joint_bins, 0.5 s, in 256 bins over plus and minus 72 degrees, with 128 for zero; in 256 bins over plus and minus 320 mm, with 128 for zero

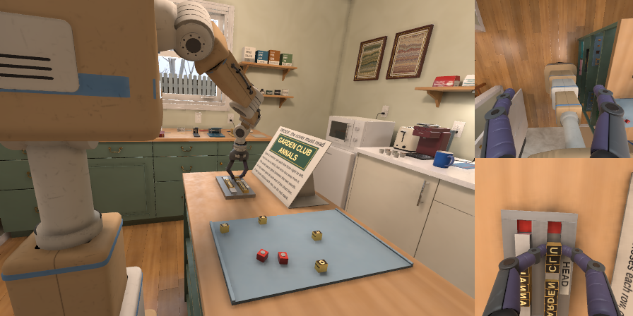R joints 42 45 -38 38 -61 -24 148, 426 -532 35, 18 0 -98, 0 -100 0, 18, tips 0 -18 145, 0 17 146. L joints 123 2 -105 79 -84 34 -105, 400 89 401, 0 0 -100, 0 -100 0, 126, tips 0 75 146, 0 -74 147. Torso joints 693. Base. Camera -535 -234 416, 92 -28 -27, -28 -96 6

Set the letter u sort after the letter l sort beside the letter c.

127 128 128 128 129 128 128 6 128 126 129 128 132 130 128 128 128 128 128 128 128 255 128 128 128 128 128 128 128 128 128 128
